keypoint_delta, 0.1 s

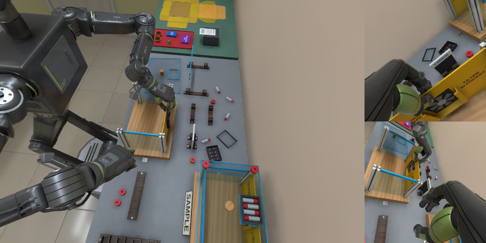R -171 579 215, 4 100 8, 51 -9 86, 32, tips 16 23 124, 24 71 126, 6 70 125, -10 40 66, -21 39 60. L -50 710 534, 8 100 -3, -98 8 19, 0, tips 16 -39 124, 24 -53 125, 8 -51 125, -10 -43 56, -22 -42 51. Base. Camera 892, 2 83 55, 100 -3 0

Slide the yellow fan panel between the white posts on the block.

R501500500497501496501500504t500499500m500501500r500500499l500500500 L500502500500500500500500500t500495498i499502499m499503498r500500500l501500500 B500500500
